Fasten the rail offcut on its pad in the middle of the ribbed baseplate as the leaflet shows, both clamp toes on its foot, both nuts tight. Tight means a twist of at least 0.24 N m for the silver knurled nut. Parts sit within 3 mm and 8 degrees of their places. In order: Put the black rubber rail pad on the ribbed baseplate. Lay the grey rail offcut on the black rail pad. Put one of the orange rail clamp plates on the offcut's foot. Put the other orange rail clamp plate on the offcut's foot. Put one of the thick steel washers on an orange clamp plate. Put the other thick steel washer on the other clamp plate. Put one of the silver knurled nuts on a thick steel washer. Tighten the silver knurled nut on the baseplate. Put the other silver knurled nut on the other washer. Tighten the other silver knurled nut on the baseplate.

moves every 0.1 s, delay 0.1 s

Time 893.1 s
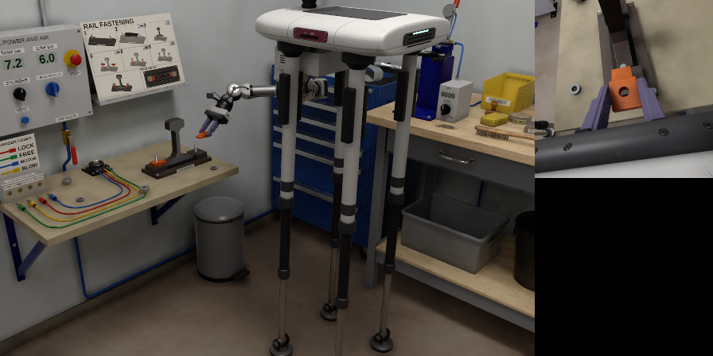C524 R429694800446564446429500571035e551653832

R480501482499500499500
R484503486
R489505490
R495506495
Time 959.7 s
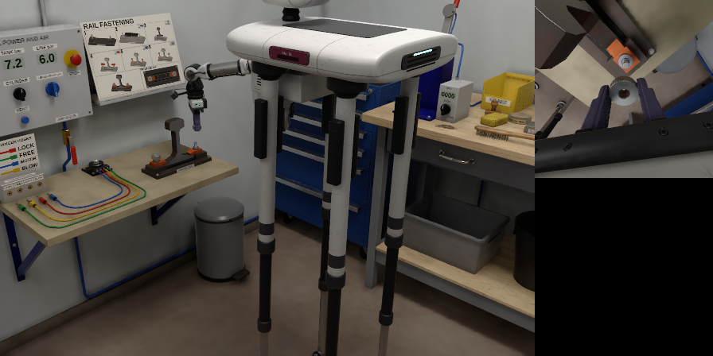C524 R424685791500600499475501597035e507612759

hold
hold
R497509499
R495518499
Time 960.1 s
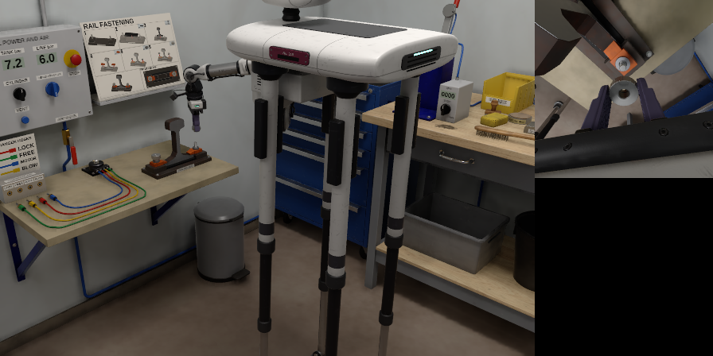C524 R423686792500600500474500597035e507613759

R495522498
R496520499500500501500
R498515499
R499511500
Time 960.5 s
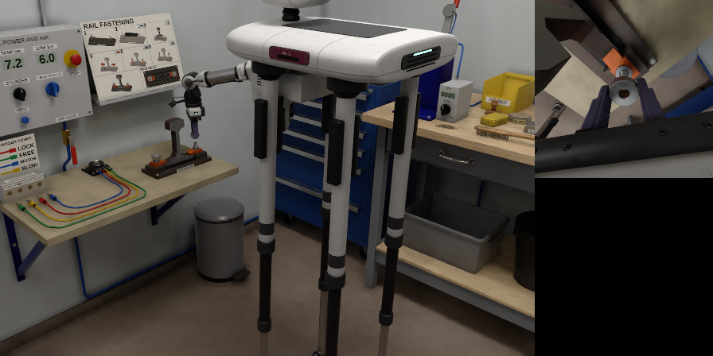C524 R422693792500600500474500597035e505617760

R499510499
R500510500
R500511500
R500513500
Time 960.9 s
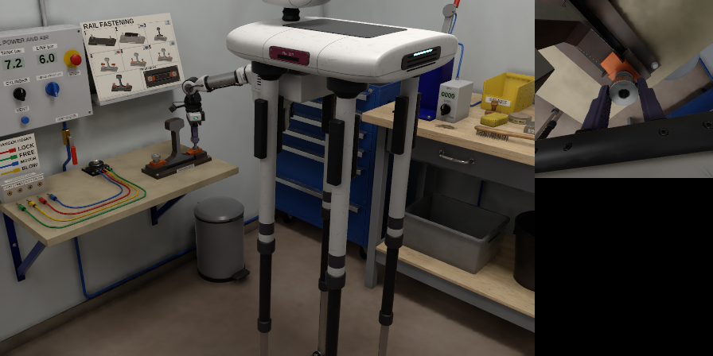C524 R421699792499600500474500597035e504619761

R500508500
hold
hold
R499501499500523500500
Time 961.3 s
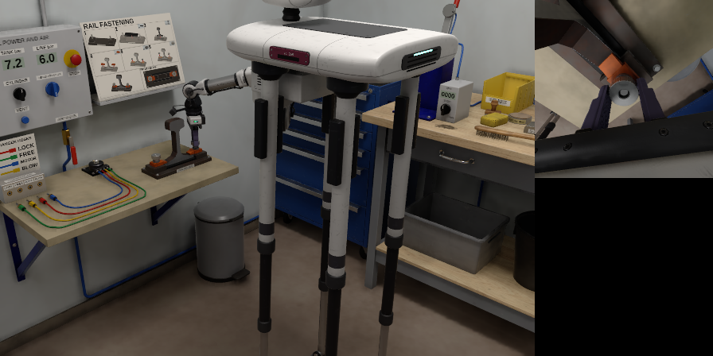C524 R422702792499600500474500597035e504621761

R499501500500546500500
R499501499500556500500
R500501499500557500500
R500501499500557500500
